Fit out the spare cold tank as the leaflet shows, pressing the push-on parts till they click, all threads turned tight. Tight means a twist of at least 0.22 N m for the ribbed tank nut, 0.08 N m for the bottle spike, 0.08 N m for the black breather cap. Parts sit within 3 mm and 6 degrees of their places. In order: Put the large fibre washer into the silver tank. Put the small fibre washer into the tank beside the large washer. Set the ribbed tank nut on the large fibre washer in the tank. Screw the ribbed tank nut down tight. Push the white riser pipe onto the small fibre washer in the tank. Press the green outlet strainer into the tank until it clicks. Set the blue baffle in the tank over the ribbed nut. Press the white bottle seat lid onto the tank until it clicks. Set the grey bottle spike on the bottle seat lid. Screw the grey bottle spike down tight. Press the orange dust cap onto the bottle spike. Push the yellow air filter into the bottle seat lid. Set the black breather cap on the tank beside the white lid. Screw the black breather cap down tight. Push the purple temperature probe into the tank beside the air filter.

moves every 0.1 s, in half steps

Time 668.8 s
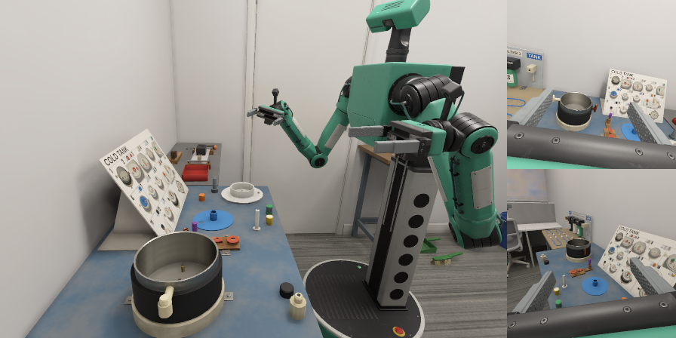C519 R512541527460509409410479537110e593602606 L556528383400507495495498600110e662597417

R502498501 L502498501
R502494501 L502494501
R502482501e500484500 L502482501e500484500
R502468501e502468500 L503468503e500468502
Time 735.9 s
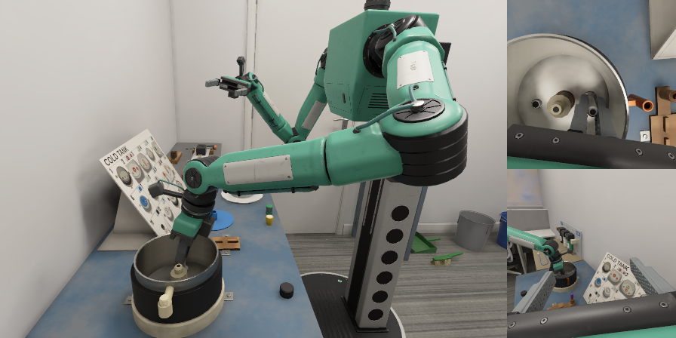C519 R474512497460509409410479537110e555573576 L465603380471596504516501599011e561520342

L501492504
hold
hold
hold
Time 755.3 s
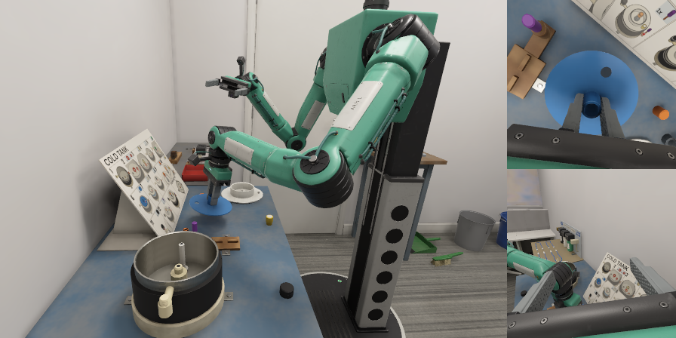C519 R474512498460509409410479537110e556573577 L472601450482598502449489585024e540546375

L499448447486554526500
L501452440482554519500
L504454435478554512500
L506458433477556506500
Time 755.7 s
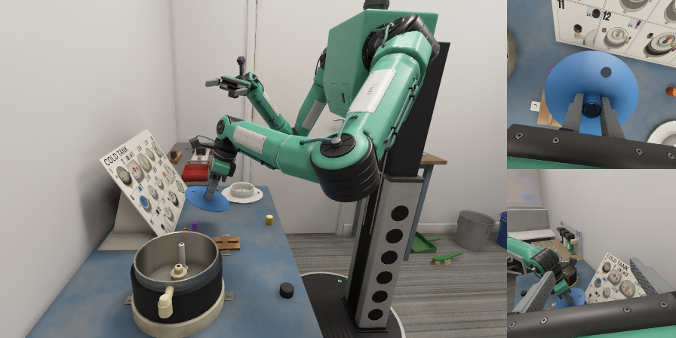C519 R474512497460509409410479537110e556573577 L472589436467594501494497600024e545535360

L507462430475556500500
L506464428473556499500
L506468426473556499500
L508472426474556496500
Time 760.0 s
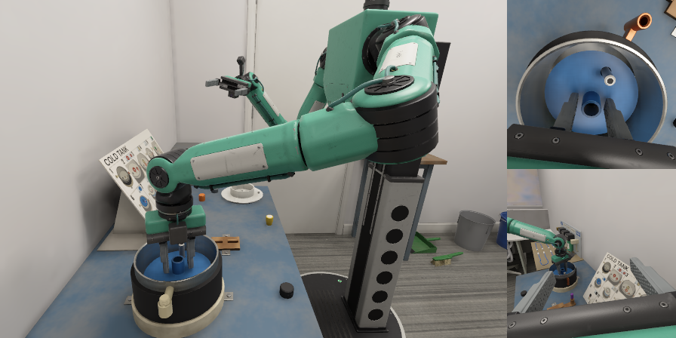C519 R474512497460509409410479537110e556573577 L467600368500600500593500536038e551513344

hold
L501496504
hold
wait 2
L503476503
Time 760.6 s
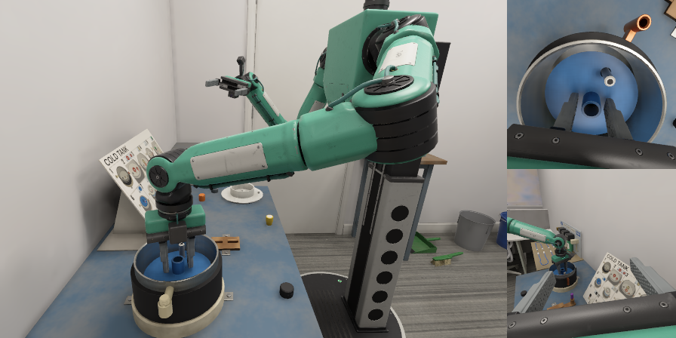C519 R474512497460509409410479537110e556573577 L467600369500600500593501536038e551513344

L503454505
L505444511499500502500
L509444527499500504500
L516448556499498511500
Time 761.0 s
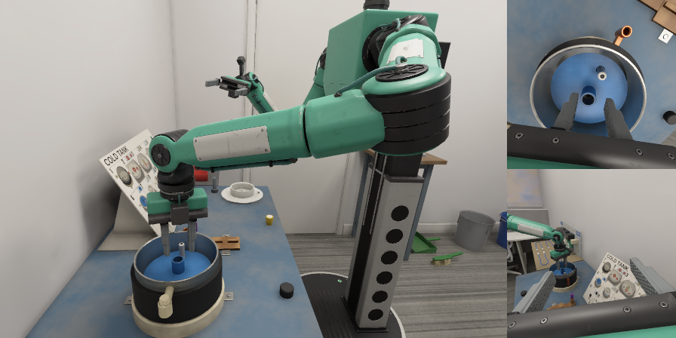C519 R474512497460509409410479537110e556573577 L468590371498600499593502536038e553509342

L521456583496496517500
L524468601496496524500
L526476609497494528500
L528484610497494528500
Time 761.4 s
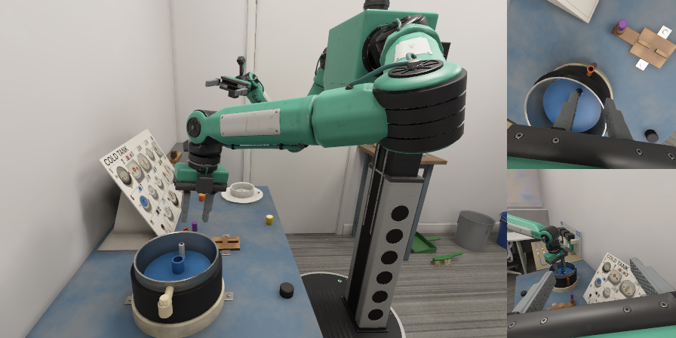C519 R474512497460509409410479537110e556573577 L473582392481598496590519539038e556509340

L526488611498494525540
L529494614503494518540
L530496616507496511540
L532500616509496504540e458538538
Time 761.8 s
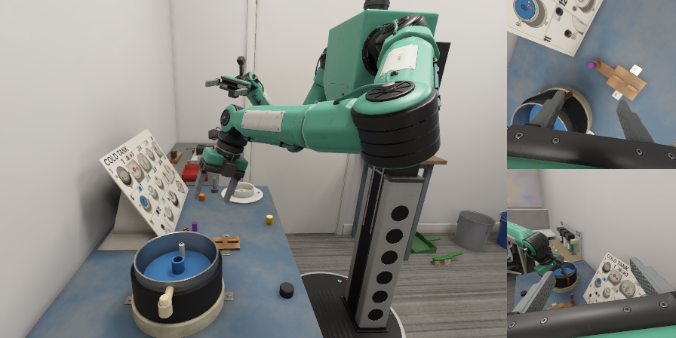C519 R474512497460509409410479537110e556573577 L478581417468595497585531543085e551516345

L532502616510496499525e452538545
L532504616510496499500
L534506615512496499500
L534510615512496497500
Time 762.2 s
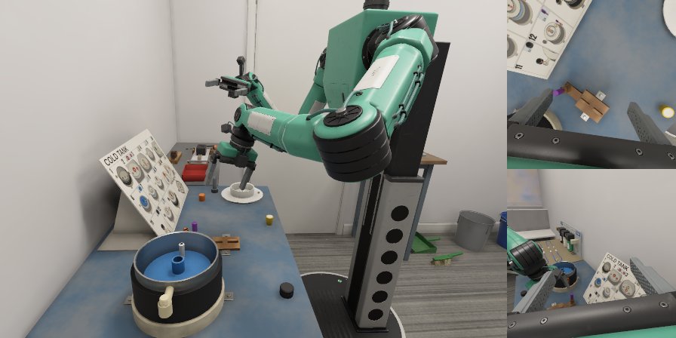C519 R474512497460509409410479537110e556573576 L485582442468595503583527549110e542526356

L532512616511498495500
L530514618515498494500
L532518616516498492500
L531522614518498489500
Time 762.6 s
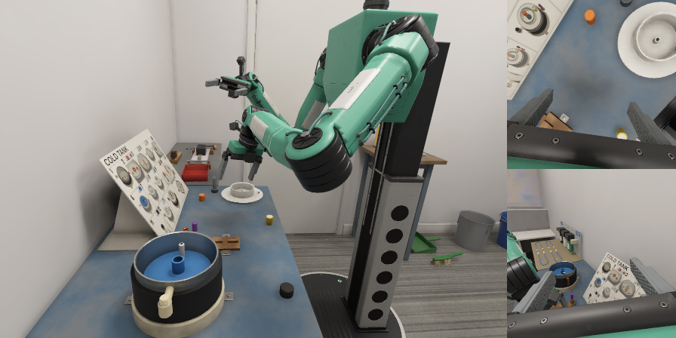C519 R474512498460509409410479537110e556573577 L491585464471595511583519552110e534537372

L529526614520498489500
L527532615520498491500
L524536611517498494500
L517544599511498495500e492536574
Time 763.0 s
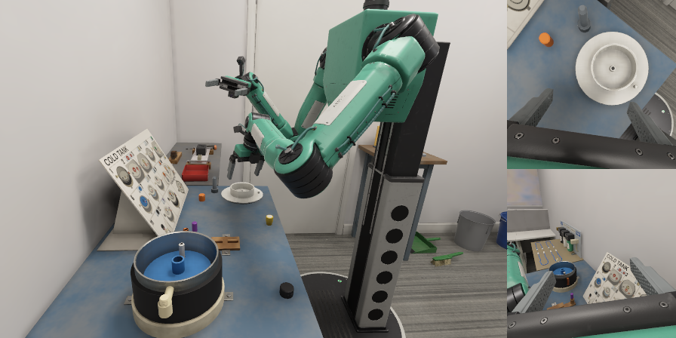C519 R474512498460509409410479538110e556573577 L497593492479594525583504555110e531548389

L511552584507500496500
L504548557
L500536531
L501520510
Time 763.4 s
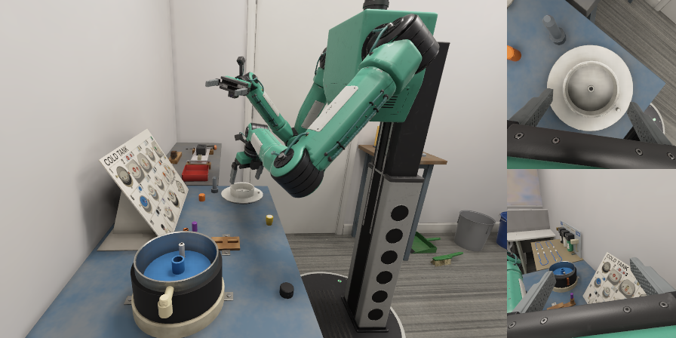C519 R474512498460509409410479538110e556573577 L498603505481594528583501555110e531553401

hold
hold
hold
hold
hold
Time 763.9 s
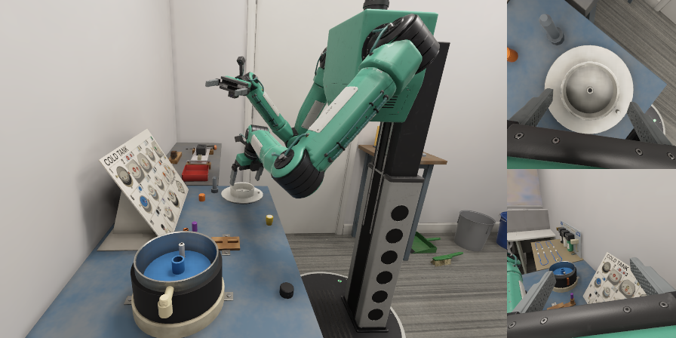C519 R474512498460509409410479537110e556573577 L498604506481594528583501555110e531554401

hold
L501500498
hold
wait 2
L499510502
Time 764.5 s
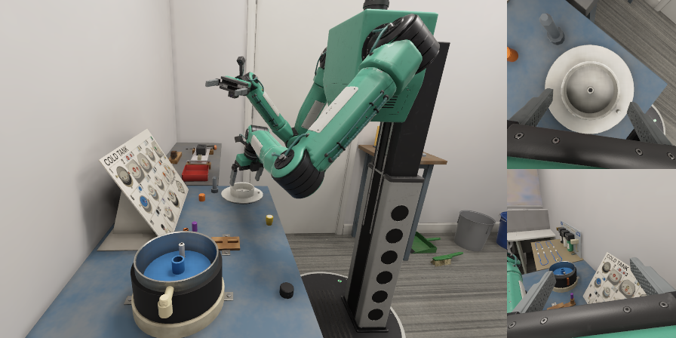C519 R474512498460509409410479537110e556573577 L498604505481594528583501555110e531554401

L495524505
L492538510
L491542513
L495536512
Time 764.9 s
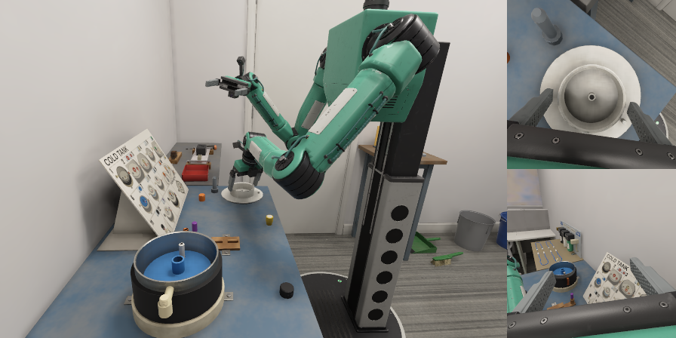C519 R474512498460509409410479538110e556573577 L496612507481594528583501555110e532555403

L498524507
L500512502
hold
L502498500
